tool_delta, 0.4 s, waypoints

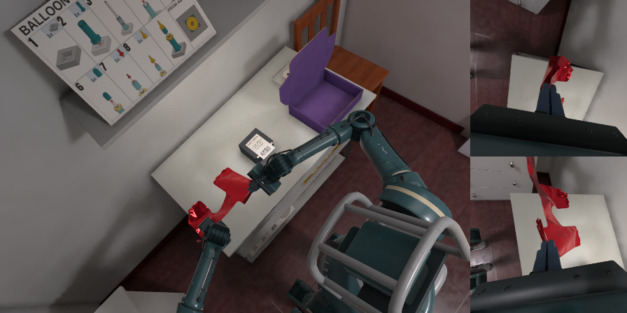R -146 1049 370, -58 81 -7, -65 -41 64, 2. L -298 1053 214, -34 91 22, -65 -40 64, 2. Base. Camera 1247, -18 88 43, 98 20 0

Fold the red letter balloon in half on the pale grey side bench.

R499494503498499499498 L500494503497500500498 B500500500
